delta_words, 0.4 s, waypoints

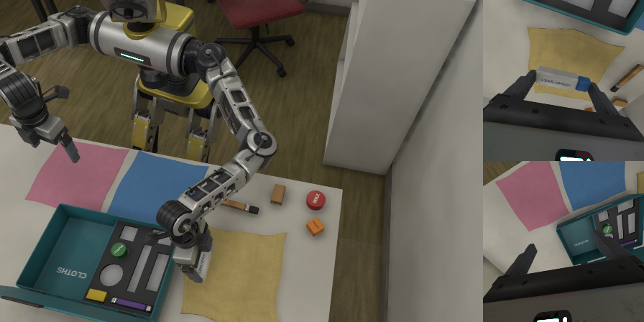R -463 822 604, 0 100 0, 92 0 -39, 110. L -101 993 391, 21 98 -4, 19 0 98, 99. Base. Camera 1132, 0 82 57, 100 0 0

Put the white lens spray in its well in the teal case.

R right 0 L left 76 down 3 near 4 cw 1 close 5 B500500500
